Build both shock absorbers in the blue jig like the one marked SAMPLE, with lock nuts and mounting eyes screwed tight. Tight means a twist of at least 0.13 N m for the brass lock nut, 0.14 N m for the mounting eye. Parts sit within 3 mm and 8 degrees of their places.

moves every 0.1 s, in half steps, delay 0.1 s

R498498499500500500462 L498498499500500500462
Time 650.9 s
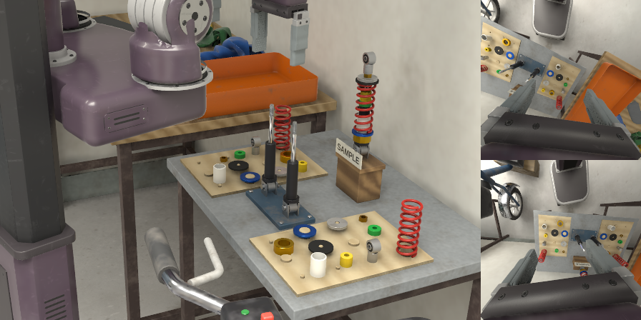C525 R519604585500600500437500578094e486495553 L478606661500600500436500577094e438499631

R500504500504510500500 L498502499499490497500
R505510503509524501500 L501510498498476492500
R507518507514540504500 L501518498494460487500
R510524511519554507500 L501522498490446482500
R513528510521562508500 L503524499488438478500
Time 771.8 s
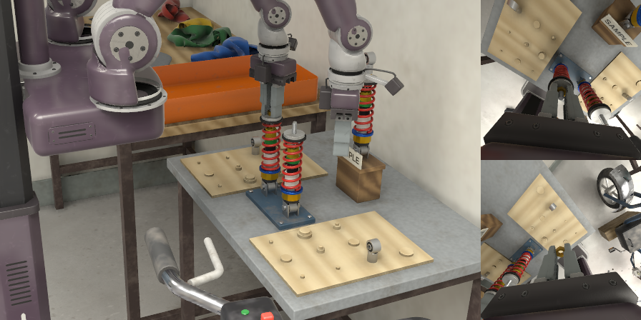C525 R550648576500600500487500401016e510534568 L518659649500600500554500416016e477545645

L497500501500554500515
L497498501500528500511
hold
hold
hold
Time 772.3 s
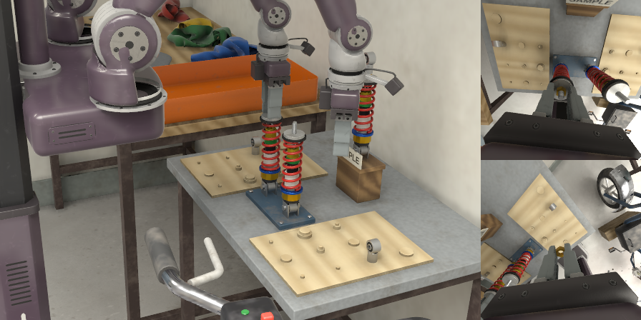C525 R550648576500600500487500401016e510534568 L518659649499600500531500405027e477545645

hold
L497498501501454498500
L497498501500406500500
L498498499500386500500
L498500499500388500500
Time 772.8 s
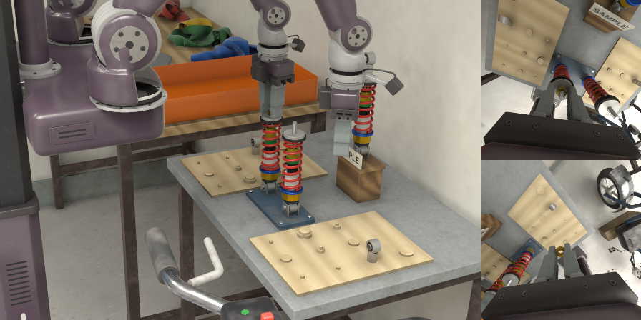C525 R550648576500600500487500401016e510534568 L518659649500600500582500443027e477545645

L497500501500386500500
L497498501500386500500
L498498499500386500500
L498498499500386500500
L497498501498384499500
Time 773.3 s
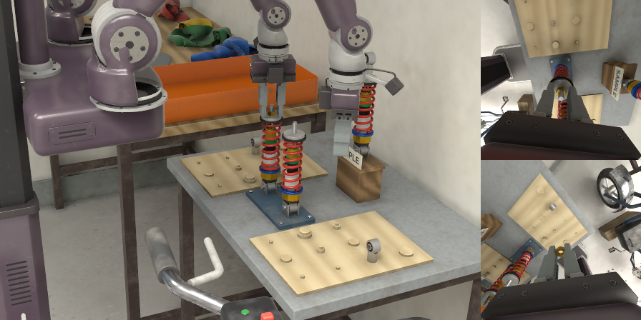C525 R550648576500600500487500401016e510534568 L518659649500600500594500534027e477545645

L497498501498386499500
L497498501500388500500
L498498499500388500500
L498498499500386500500
L497498501500386500500
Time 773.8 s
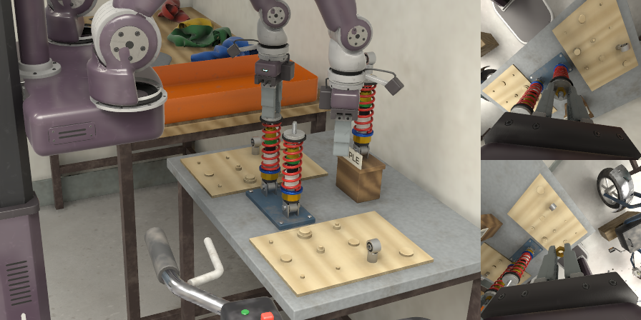C525 R550648576500600500487500401016e510534568 L518659649500600500516500599027e477545645

L497498501498386499500
L497498501498386499500
L497498501500386500500
L498498499500386500500
L498498499498386499500
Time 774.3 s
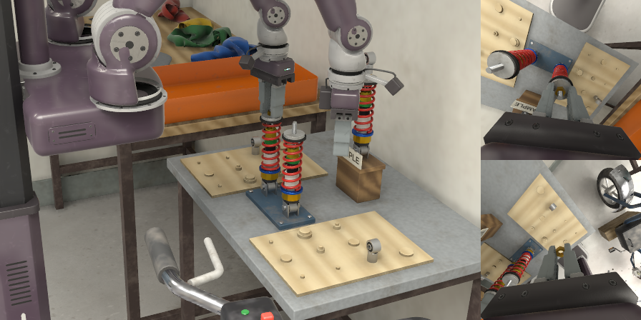C525 R550648576500600500487500401016e510534568 L518659649500600500422500562027e477545645

L498498499498388499500
L497498501500384500500
L497498501500386500500
L497500501500388500500
L497500501498390499500
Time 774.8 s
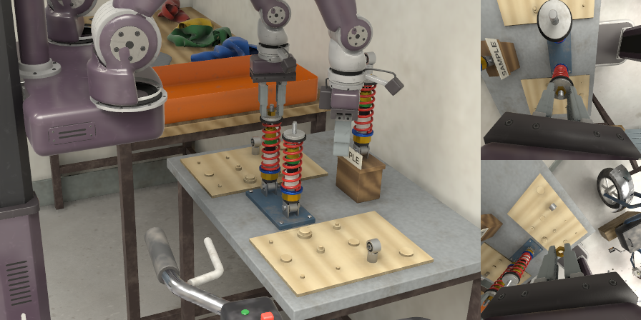C525 R550648576500600500487500401016e510534568 L518659649500600500411500453027e477545645

L498498499500414500500
L498498499500446500473
L498498499500474500500
hold
L497498501
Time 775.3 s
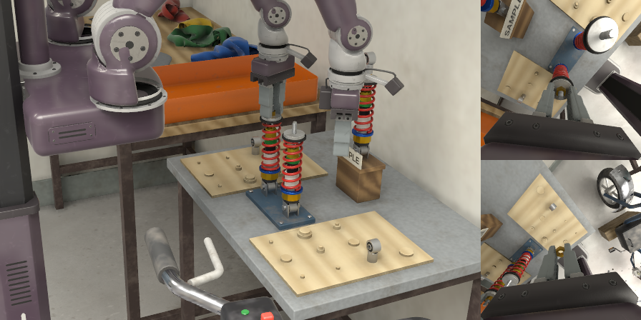C525 R550648576500600500487500401016e510534568 L518659649499600500433500426027e477545645

L497498501501500498500
hold
hold
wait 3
L497498501500550500500
L497498501500598500500
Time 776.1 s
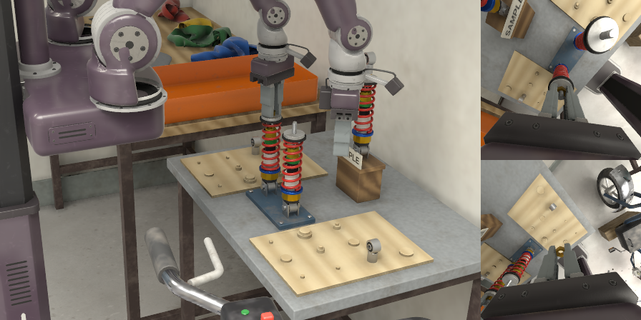C525 R550648576500600500487500401016e510534568 L518659649500600500424500435016e477545645

L497498501500618500500
L497498501500618500500
L497498501500618500500
L496498500502618501500
L496498500502618501500
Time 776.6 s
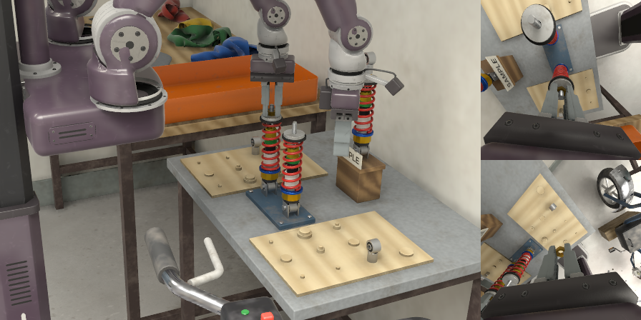C525 R550648576500600500487500401016e510534568 L519659649500600500404500528016e477545645

L496498500500618500500
L496498500500620500500
L496498500500620500500
L496498500502618501500
L496498500502618501500
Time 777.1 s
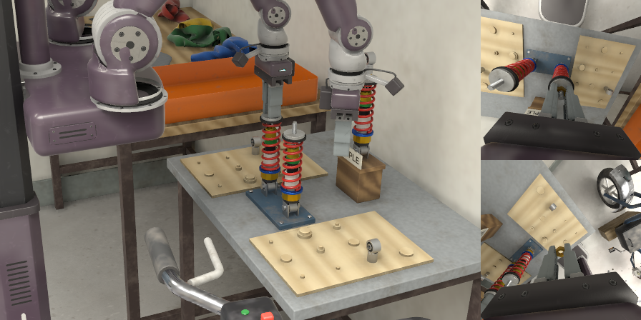C525 R550648576500600500487500401016e510534568 L519659649500600500491500600016e477545645

L496498500500620500500
L496498500500620500500
L495498502501618498500
L495498502501618498500
L495498502503620499500
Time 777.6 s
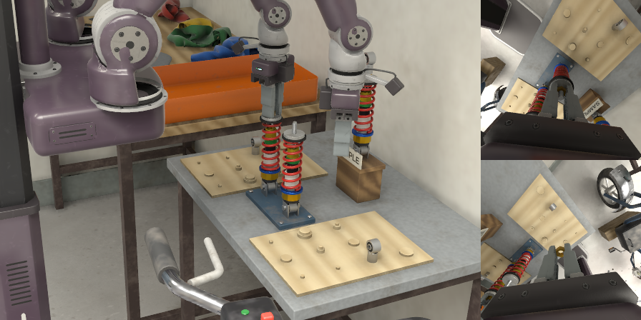C525 R550648576500600500487500401016e510534568 L519659649500600499585500552016e477545645

L497498503503618499500
L497498503503620499500
L497498503500620500500
L497498503500620500500
L497498503501616498500
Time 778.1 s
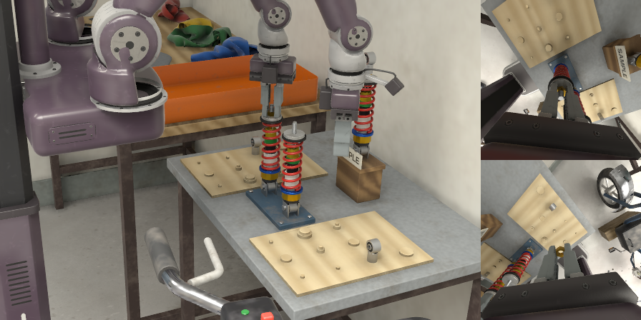C525 R550648576500600500487500401016e510534568 L518659649499600500591501458016e477545645

L497498501501588498500
L497498501500558500500
L497498501500528500500
hold
hold
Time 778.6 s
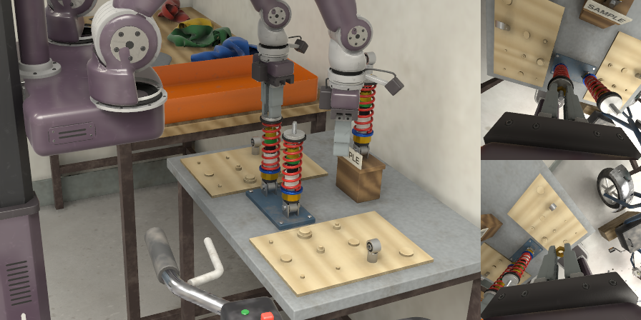C525 R550648576500600500487500401016e510534568 L518659649499600500553500415016e477545645

L497498501500502500500
L497500501
L497512501
L497524501500504500500
L497526501500512500500
L497526501500524500500
